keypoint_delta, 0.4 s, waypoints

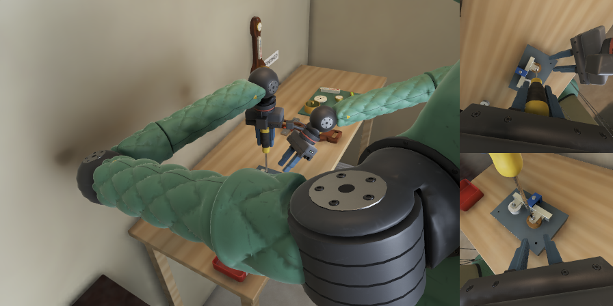R 112 775 905, -64 74 -20, -29 0 96, 30. L 50 650 886, 0 100 0, 95 0 -32, 29. Camera 848, -6 61 79, 99 10 0

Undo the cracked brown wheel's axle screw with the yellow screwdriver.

R501501501499498498498498498 L499499501462501497539501502
